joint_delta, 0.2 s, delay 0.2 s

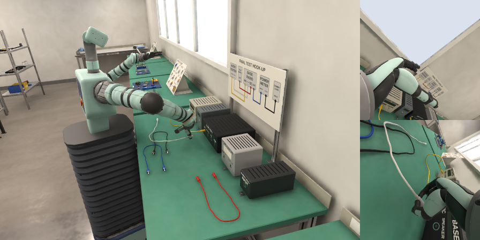R joints 55 88 -81 106 130 -29 -71, 426 -329 894, 24 -6 -97, 25 97 0, 2, tips 15 28 90, 15 48 92, 5 38 53. L joints 31 66 -1 117 121 -32 80, 467 194 1312, -2 -98 18, -100 2 3, 81, tips 13 10 103, 18 -89 104, 3 -89 105. Torso joints 298. Base. Camera -135 -1375 1553, 40 82 -42, 88 -46 -7

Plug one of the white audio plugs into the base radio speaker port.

R533451499402572428472498t500505498i501495498m500500500 L506505500499501501505500 T496 B500500500
